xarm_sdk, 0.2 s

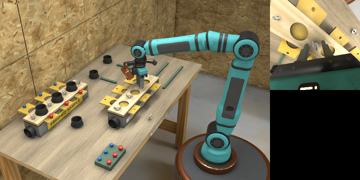R 539 67 112, -1 0 -100, -72 69 1, 44. Base. Camera -120 1549 1157, 35 -75 -56, -91 -42 -1
arm.set_servo_cartesian([538.9, 67.4, 112.1, 179.3, -0.3, -133.8])
arm.set_gripper_position(339)
base.move(0.0, 0.0, 0.0)

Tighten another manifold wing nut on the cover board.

arm.set_servo_cartesian([540.4, 68.3, 113.1, 179.4, -0.3, -134.4])
base.move(0.2, 0.1, 0.0)
